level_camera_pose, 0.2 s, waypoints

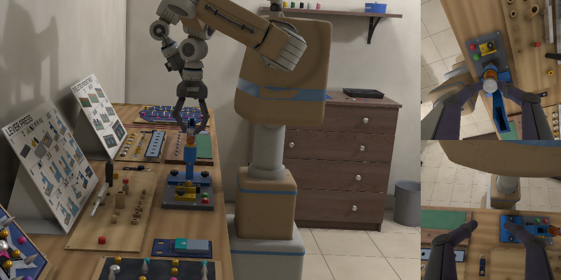R -39 282 1759, 51 86 3, 3 1 -100, 47, tips 0 -33 146, 0 32 146. L -40 355 1544, 1 100 -1, -97 1 25, 21, tips 0 18 145, 0 -20 146. Base. Camera 562, 1 24 97, 100 -5 0
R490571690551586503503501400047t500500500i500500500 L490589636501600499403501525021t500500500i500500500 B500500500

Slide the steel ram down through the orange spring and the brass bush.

R490571690551586503503501400048 L490591636501600499403501525006t500476488i500539478
